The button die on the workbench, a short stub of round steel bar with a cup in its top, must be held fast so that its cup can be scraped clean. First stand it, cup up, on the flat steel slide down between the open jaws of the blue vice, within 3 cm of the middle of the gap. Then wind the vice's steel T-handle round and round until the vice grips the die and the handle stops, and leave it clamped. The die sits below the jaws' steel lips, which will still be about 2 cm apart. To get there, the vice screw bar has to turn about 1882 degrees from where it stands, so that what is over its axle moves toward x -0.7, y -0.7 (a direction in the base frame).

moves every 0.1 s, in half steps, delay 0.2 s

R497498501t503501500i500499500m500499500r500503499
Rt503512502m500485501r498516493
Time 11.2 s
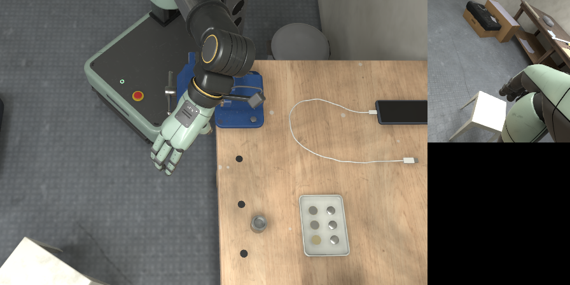C567 R495714333500600500431500427096t515488623i521606624m504606625r487607622e503672378

Rt502514501i501486503m500483501r497516493
Rt501515500i501483503m500483500r497515492
Rt500508500i500483503m500485499r498515491
Rt500504500i499487501m500488499r498514490
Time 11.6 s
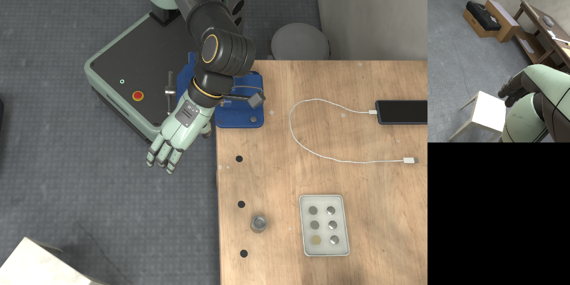C567 R495714333500600500431500427079t518500625i522597626m504592626r485622615e503672378

Ri499491500r498513489
Rr499511490
Ri500496499
Ri500496499r500504496
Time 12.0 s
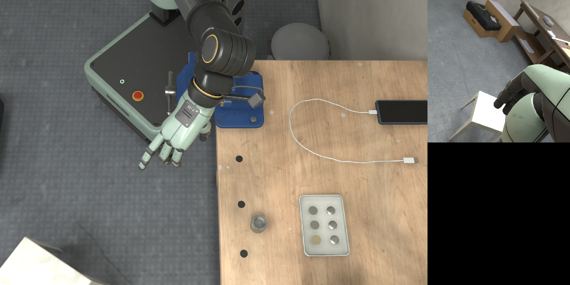C567 R495714333500600500431500427058t518506624i521580628m504578625r483639603e503672378

Ri500496499
Ri500496498
Ri500497499
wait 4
R496498500
R496496500
hold
hold
hold
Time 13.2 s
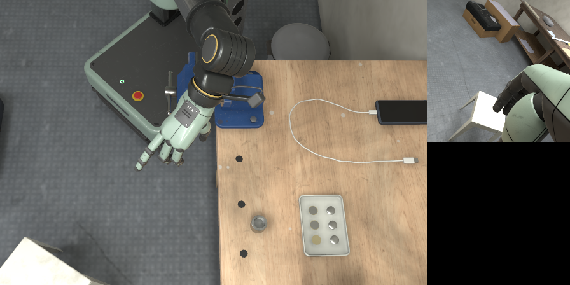C567 R495714333500600500431500427054t518506624i521573626m504578625r482645597e503671378

R514514493500494500500
R533530483500488500500
R557548472497482501500
R571560464497478501500
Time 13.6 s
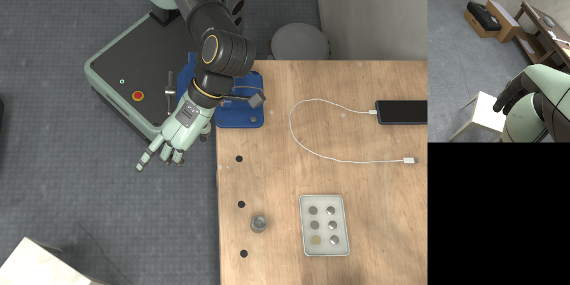C567 R496715332500600500432500426054t518506624i521573626m504578625r482645597e504672378

R581568460496474500500
R587574456496472500500
R590574455496470500500
R592576456496470500500
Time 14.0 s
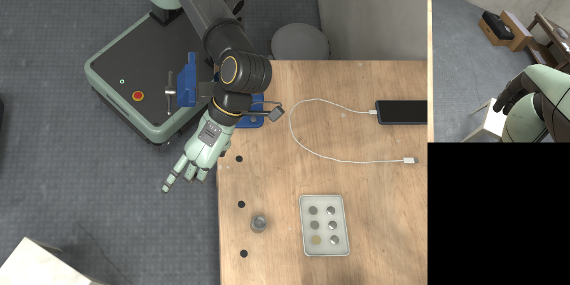C567 R510726326499600498444498417054t518506624i521573626m504578625r482645597e513682374

R590578455496470500500
R589580457496470500500
R582586458495472502500
R576592462495472502500
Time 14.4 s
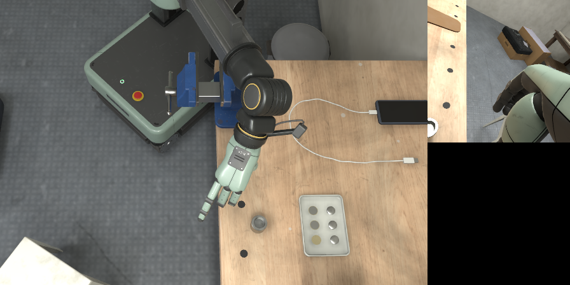C567 R525739318498600496458496409054t518506624i521573626m504578625r482645597e523694369

R564594470496474500500
R549590477496474500500
R530578484496480498500
R516562492498484499500
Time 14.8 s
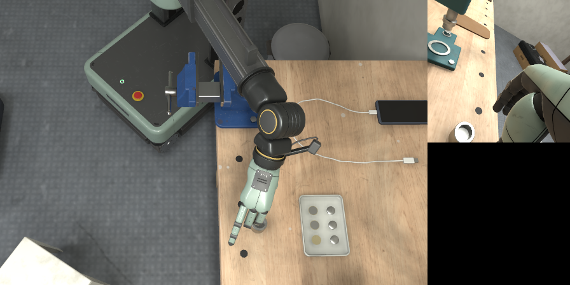C567 R535752313498600494471493405054t518506624i521573626m504578625r482645597e529704366

R506540496498490499500
hold
hold
R497500501
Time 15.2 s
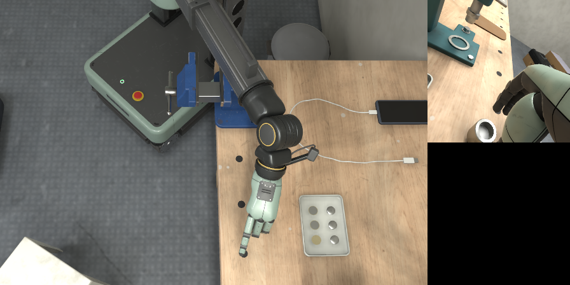C567 R538762311498600492479492402054t518506624i521573626m504578625r482645597e530714365

hold
hold
R498518490
R499538482
R497552481
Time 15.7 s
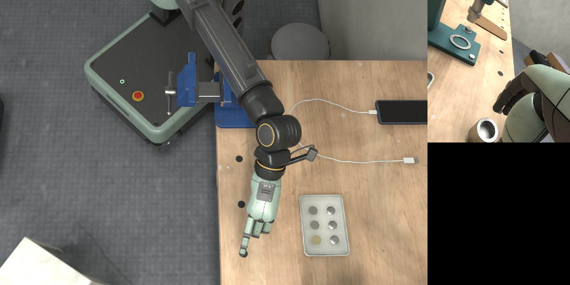C567 R538763311499600492480492402054t518506624i521573626m504578625r482645597e530716366

R498550488
R498534495
hold
hold
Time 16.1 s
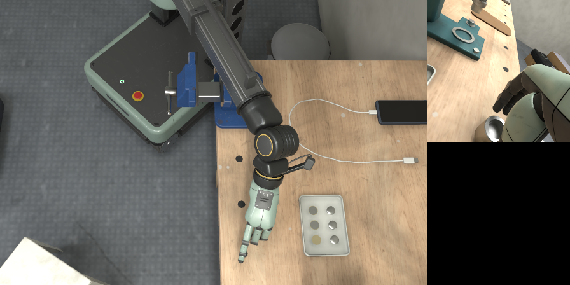C567 R539771309499600492480492402054t518506624i521573626m504578625r482645597e530722363

R497500501
hold
hold
Rt498513500i501497500m500497501
Rt497513501i501493499m499494499
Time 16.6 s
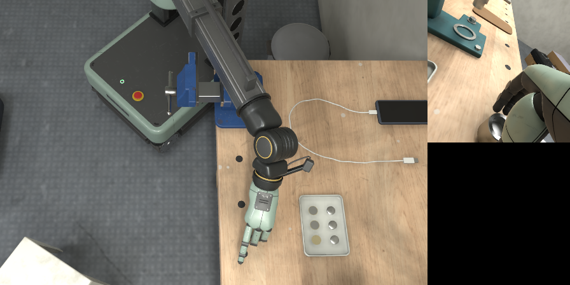C567 R538772309499600492480492402054t518506624i521573626m504578625r482645597e530724363

Rt498513500m499494498
Rt500512499i500494498m500494498
Rt500512499i500494498m500494498
Rt500512499i500494498
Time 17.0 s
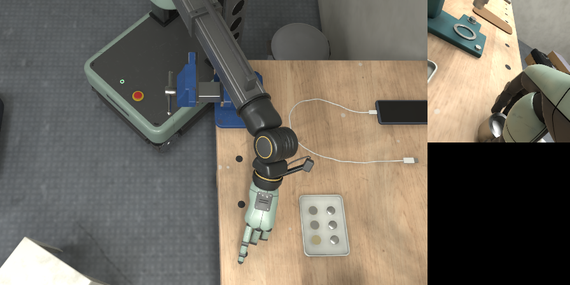C567 R539772309499600492480492402034t516520625i522567625m503571624r482645597e530724363

Rt500512499m500495499
Rt500512499i501494499
hold
Ri500493498
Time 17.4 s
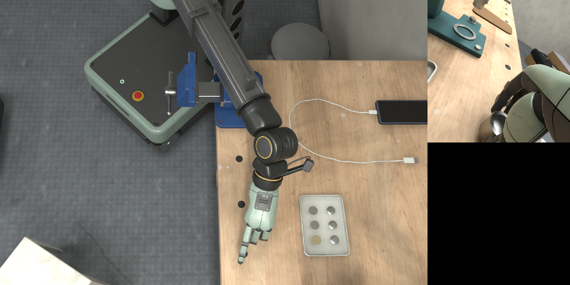C567 R538772309499600492480492402031t515522625i522567624m503569624r482645597e530724363

Rt501512499i499494498
hold
hold
hold
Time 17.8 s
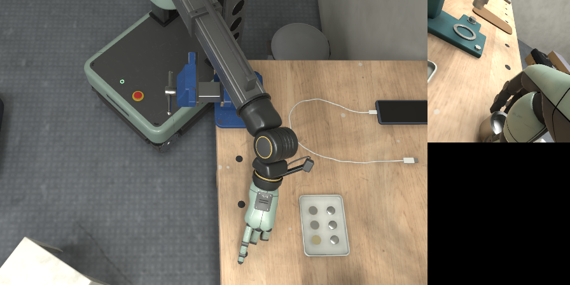C567 R538772309499600492480492402030t515523626i524567624m503570624r482645597e530724363

R497480501
R495460507500498500500
R488436523500496500500
R481422546500494500500
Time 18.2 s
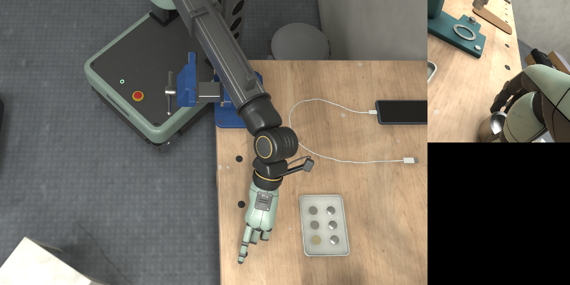C567 R538771309499600492480492402030t515523627i524566624m503570624r482645597e530723363

R470416572500492500500
R464416591500490500500
R460418602500490500500
R458418606500492500500
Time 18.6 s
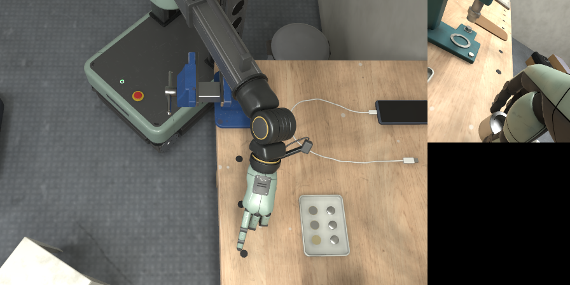C567 R536760316499600492483492402030t515523627i524566624m503570624r482645597e527714369

R460420607500492500500
R458422608500492500500
R457428610500490500500
R455436614500490500500
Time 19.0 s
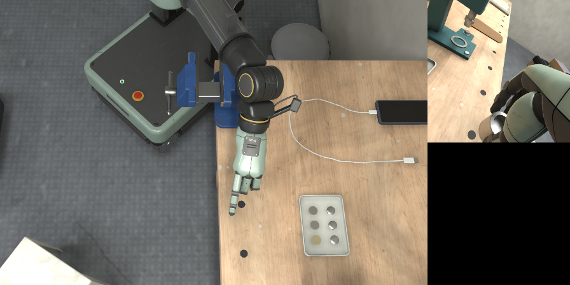C567 R529747333499600492488492401030t515523627i524566624m503570624r482645597e519704385

R456448618500492500500
R453460624501492498500
R452476625503492499500
R450488626502490501500
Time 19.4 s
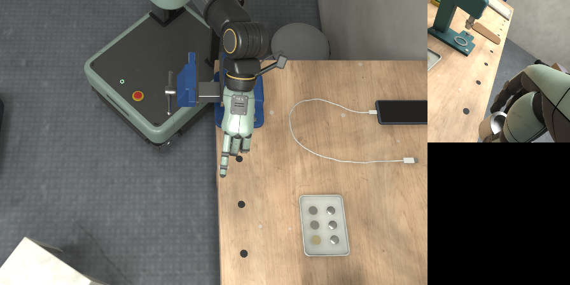C567 R523737352499600491493491401030t515523627i524566624m503570624r482645597e511695403

R449498628502490501500
R452502627500492500500
R454506622500492500500
R457506610500492500500
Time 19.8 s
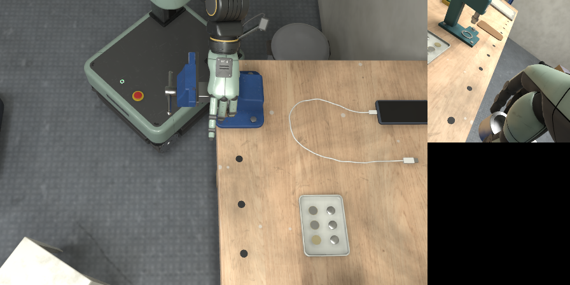C567 R514736375500600492499492400030t515523627i524566624m503570624r482645597e500695428

R464504591
R471502570502496501500
R482500544
hold
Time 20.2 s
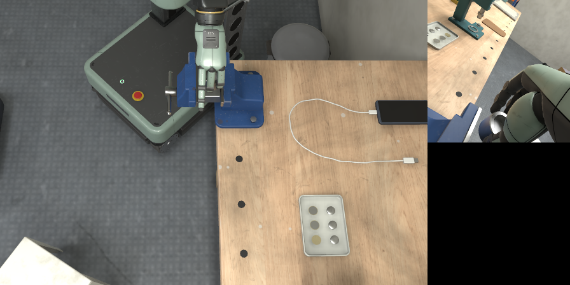C567 R509737389500600491502491400030t515523627i524566624m503570624r482645597e494696441

hold
hold
hold
R496508500
R496520500
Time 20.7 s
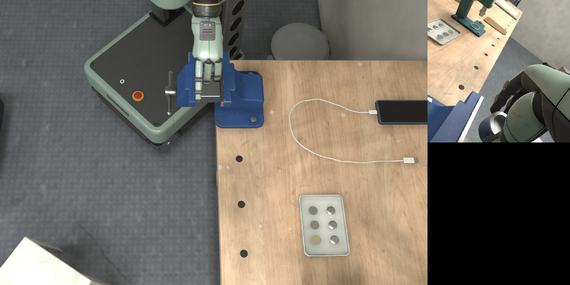C567 R508737393500600492503492400030t515523627i524566624m503570624r482645597e492697446

R496536500
R498546499
R498556499
R497562501
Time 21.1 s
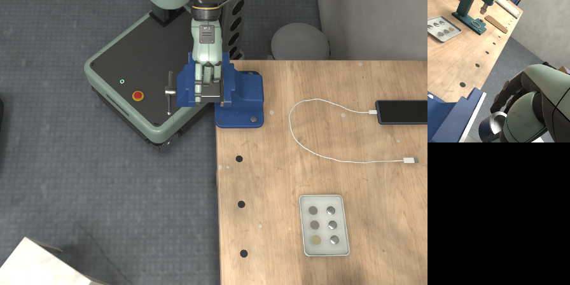C567 R507742393500600492503492400030t515523627i524566624m503570624r482645597e492701446

R497560501
R497554501
R497542501
R497532501
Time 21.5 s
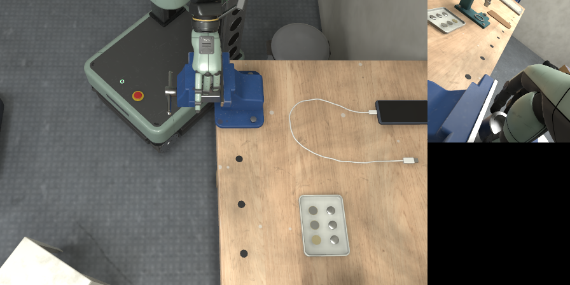C567 R507751393500600492503492400030t515523627i524566624m503570624r482645597e492707446

R497518501
hold
R496502500
hold
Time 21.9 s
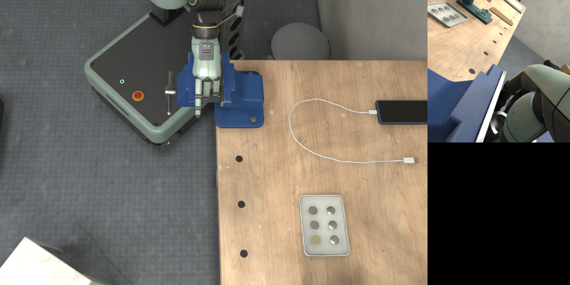C567 R508756393500600492503492400030t515523627i524566624m503570624r482645597e491712447

hold
hold
Rt504490500i500504500m500504500
Rt505487500i499506501m501503499
Rt506487500i499507501m501503499
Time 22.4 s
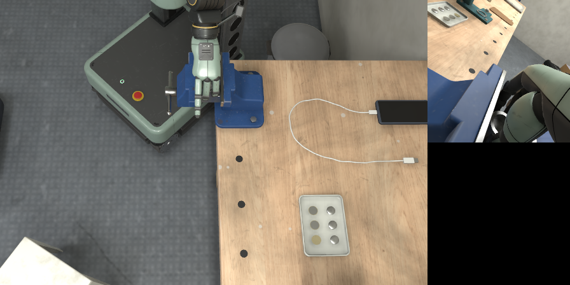C567 R507757393500600492503492400031t515523627i524567624m503570624r482645597e491712446

Rt502487499i499507501m500505500
Rt499493499i499507501m500506502
Rt497496498i499507500m500506501
Rt497498498i499507500m500506501
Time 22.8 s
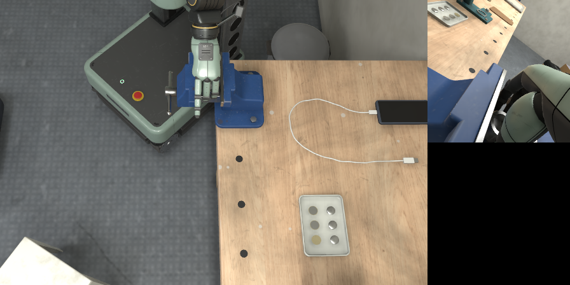C567 R507757393500600492503492400050t521509627i523574625m504574623r482645597e491712447

Rt499499499i499506500m500506501
Rt499500500i499506500m500506501
Rt500501500i500505500
hold
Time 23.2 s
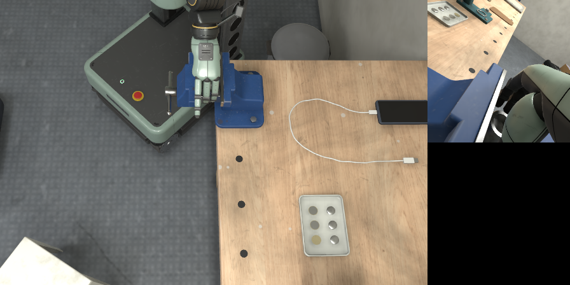C567 R507757393500600492503492400064t518504624i521584626m504583625r482645597e491712447

hold
R498474499
R498448499
R498420499
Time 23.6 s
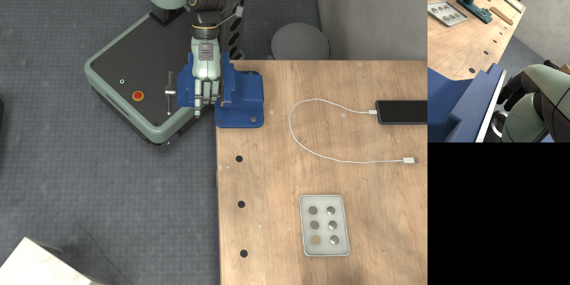C567 R507757393500600492503492400066t518505624i521588626m504586626r482645597e491712447

R497410501
R497430501501498498500t500499500
hold
hold
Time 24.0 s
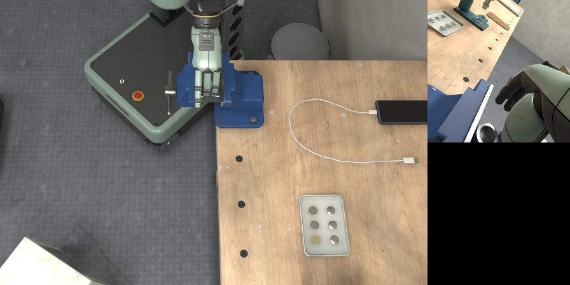C567 R507744393500600492503492400067t518505624i521588626m504586626r482645597e492702446

R498494499500500500500t500499500
hold
hold
R474494505511512489500t497513500i500498500m500496500r505458524
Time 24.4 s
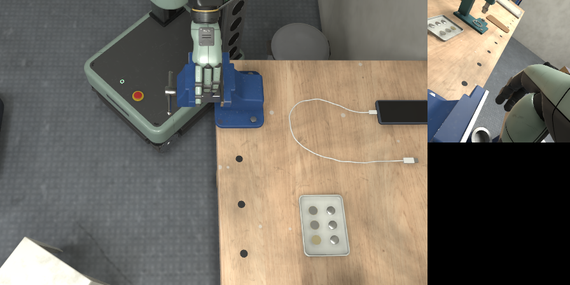C567 R508742393500600492504492400067t518504625i521588626m504586626r482645597e491701446

R454490507522524479500i500496500m500495500r505457524
R437486511530534469500t498513500m500495500
R432484513533538466500t499510500i500496500m500495500r501488503
R429484514536540465500t500510500i500496500m500495500r500493501
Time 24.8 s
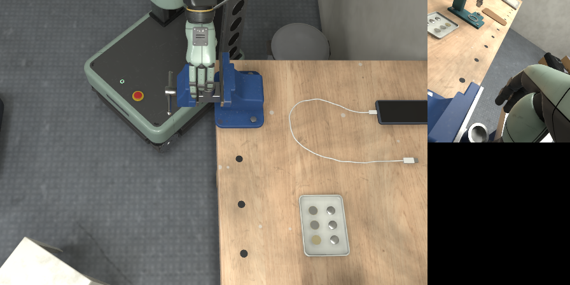C567 R504741394507600499496499400053t515515625i521585626m504582626r487607620e489699445

R429484514536540465500t500508500i500496500m500494500r500494500
R429486514538540466500t500504500i500495500m500494500r500494500
R429486514535538467500t500503500i500495500m500494500r500494500
R429486516535538467500t500503500i500495500m500494500r500494500
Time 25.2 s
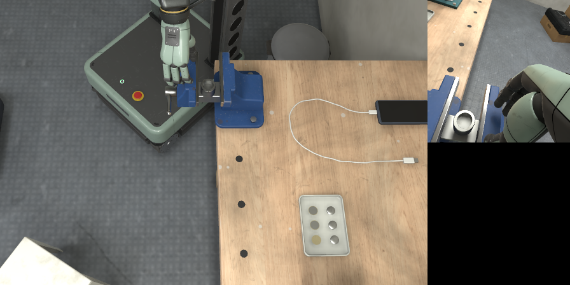C567 R493739397530594516474524407035t515526625i521580626m504574626r487596621e475694439

R429488516535538467500i500494500m500494500r500494500
R428490518536540465500t500504500i500494500m500494500r500494500
R428492518538540466500i500494500m500494500r500494500
R430496518536538465500t500503500i500494500m500494500r500495500
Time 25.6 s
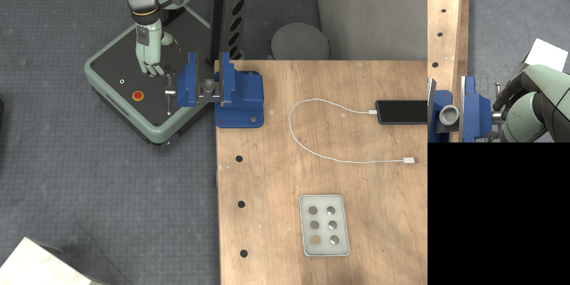C567 R482736400552582525462548421025t515530625i521572626m504567626r487588621e462692435

R430504518535538467500t500504500i500494500m500494500r500495500
R435518521535538467500t500504500i500493500m500494500r500495500
R444532520537538468500t500504500i500493500m500495500r500495500
R465548518538538466500t500504500i500493500r500495500
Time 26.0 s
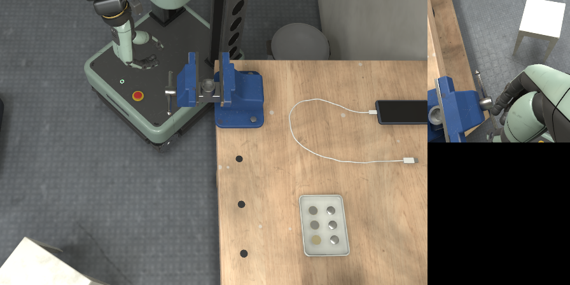C567 R473736403569567526458567439015t515533625i521566626m504560626r487583621e451693433

R484558513536540465500i500493500r500495500
R500564511536540465500t500504499i499496499m500498499r500494500
R510566506535540467500t500501499i500497499m500499499r500482501
R517566507535538467500r499485501
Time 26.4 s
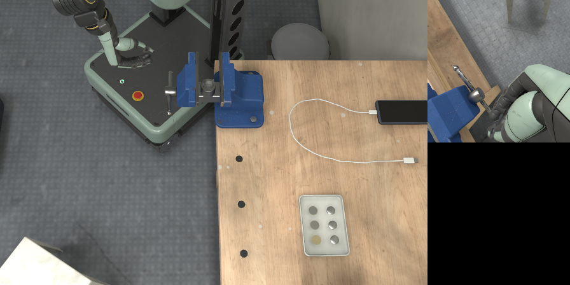C567 R469743405586547521463585463004t515538625i521557626m504556626r488576621e440701432

R521564507535538467500t500499500
R529562508532534470500r500493499
R538556507527528477500r501495499
R546546510517518485500
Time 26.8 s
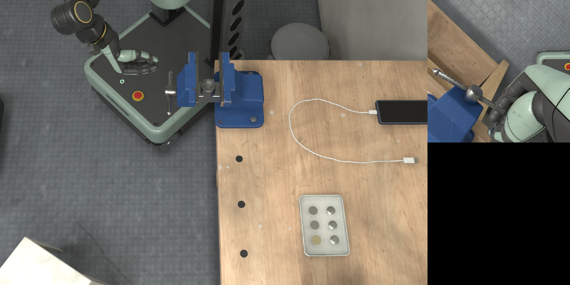C567 R472753406596526508475596488002t515538624i521555625m504555625r487561622e436714433

R546532510509510493500
R533518509
hold
R506502502
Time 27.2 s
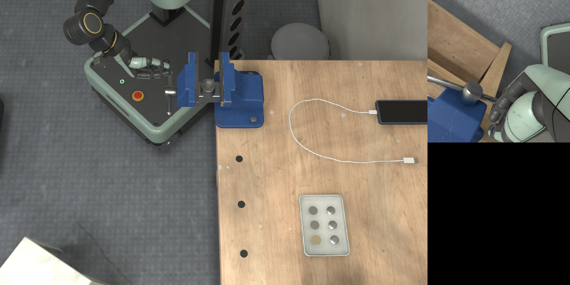C567 R480760407599517500483599500002t515538624i521555625m504555625r488556621e439724435

hold
hold
hold
R498536510
R496578514
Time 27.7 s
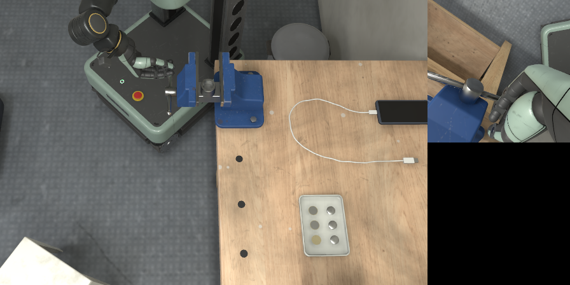C567 R481761408598517500483598500002t515538624i521555625m504555625r488556621e440725436

R498620484
R502638438m500502501
R507614379i500506502m500506503
R509564337i500511504
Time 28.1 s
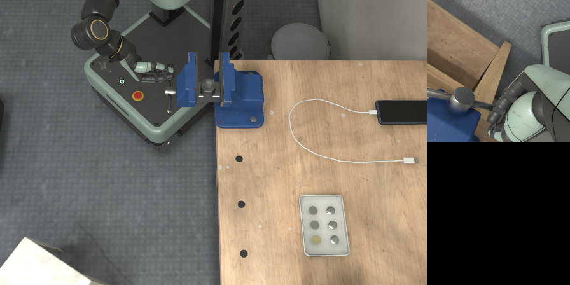C567 R481772407599517500483599500000t515537624i521548622m504552623r488556621e440736434

R509480326i500510504
R507408347i501510503
R506348407i501502501m500499500
R507322479t508494503i500498499
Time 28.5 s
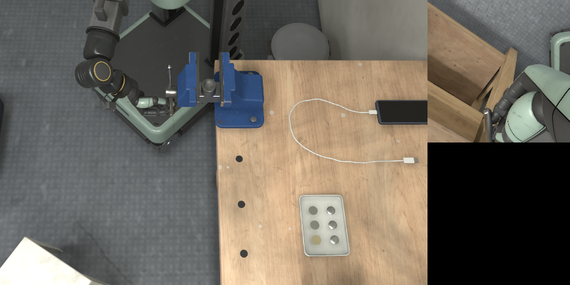C567 R482781385598517501483598500000t508542622i521557626m504556625r488556621e440739410

R505336567t507491504i500496499
R502378631t505488504
R502452672t504488503
R501526686t499498500r499489497
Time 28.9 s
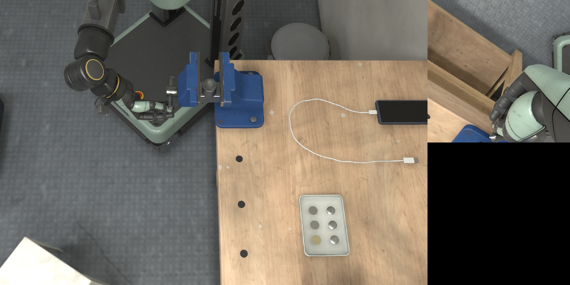C567 R482759379598518500482598500000t515545623i521557626m504556626r488561623e441723408

R501602650t497502499r499491498
R503654581t497504499r499498500
R509668495m499505502
R511652422m499509504r499502501
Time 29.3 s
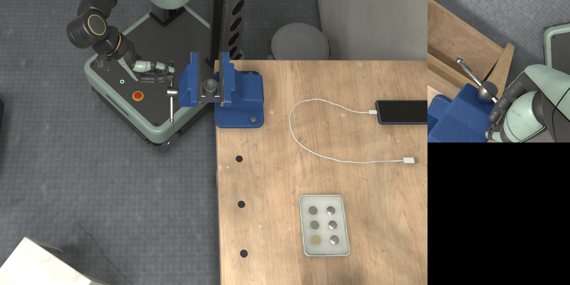C567 R482761406598517500483598499001t516536625i521555625m505549623r488552621e441728436

R512598360i500509503m499508503r500503501
R511532327i501512504m500502500
R508446334i501510503m500499500
R507380369r500501500
